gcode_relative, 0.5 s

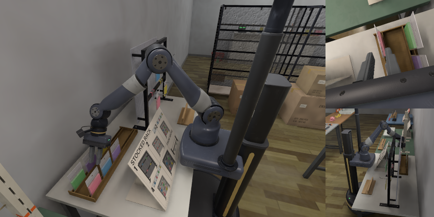R 511 342 171, -3 50 -87, 100 4 -1, 24. Base. Camera 87 706 749, 25 -81 -53, -95 -30 1

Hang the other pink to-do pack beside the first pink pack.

G91 G1 X0.4 Y12.6 Z-45.2 A-0.1 B-0.4 C0.0 S14.2
